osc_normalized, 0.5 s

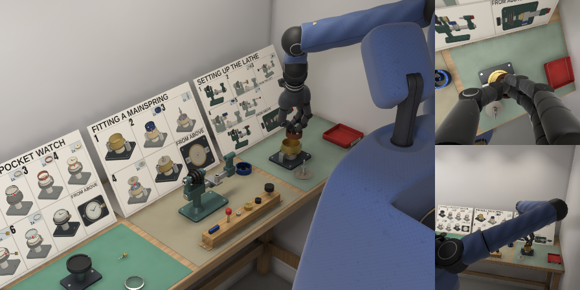R 786 -474 128, 17 -22 -96, -24 -95 17, 0, tips 0 -6 175, 15 3 176, -15 10 179. Base. Camera -581 976 1269, 66 -54 -52, -63 -78 0

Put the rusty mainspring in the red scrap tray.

[-0.044, -0.432, 0.003, -0.006, 0.005, -0.371, 1.00, 0.000, 0.000, 0.000, 0.000, 0.000, 0.000, 0.000, 0.000, 0.000, 0.000, 0.000, 0.000]
